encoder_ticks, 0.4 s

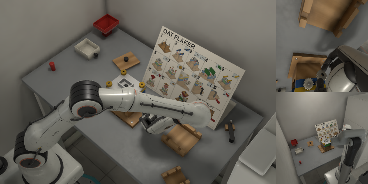R joints 41 36 81 -26 139 17, 508 -162 954, 11 99 -12, -53 -4 -85, 13, tips 25 42 154, 26 89 156, 9 64 89, -14 61 80, -31 59 72. Torso joints 418. Base. Camera -110 -724 2101, 45 43 -78, 67 -74 -2
2510,2463,2973,1747,3630,2244,13,25,42,154,26,89,156,9,64,89,-14,61,80,-31,59,72,418,0,0,2048

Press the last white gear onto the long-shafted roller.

2516,2451,3005,1789,3613,2233,0,28,63,145,29,70,147,9,64,90,-14,61,79,-30,59,73,418,0,0,2048
